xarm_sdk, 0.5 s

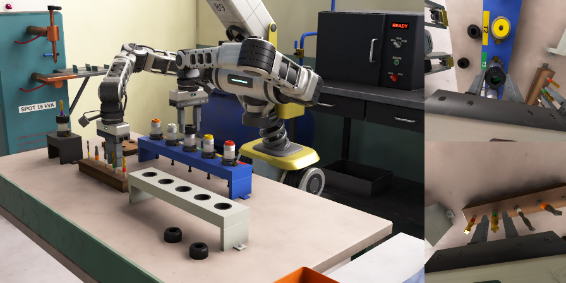R 529 -89 72, 0 0 -100, 5 -100 0, 30. L 316 -1 157, 0 1 -100, 100 -7 0, 41. Base. Camera 1236 1234 561, -61 -74 -28, -77 63 0
right.set_servo_cartesian([528.7, -88.8, 72.0, 180.0, 0.1, 2.6])
right.set_gripper_position(231)
left.set_servo_cartesian([315.7, -1.0, 156.6, -179.8, -0.3, 86.1])
left.set_gripper_position(319)
base.move(0.0, 0.0, 0.0)

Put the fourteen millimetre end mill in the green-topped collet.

right.set_servo_cartesian([528.7, -88.8, 69.0, 180.0, 0.1, 2.6])
right.set_gripper_position(0)
left.set_servo_cartesian([315.9, -1.4, 150.7, -179.8, -0.2, 86.1])
left.set_gripper_position(241)
base.move(-0.1, 0.0, 0.0)
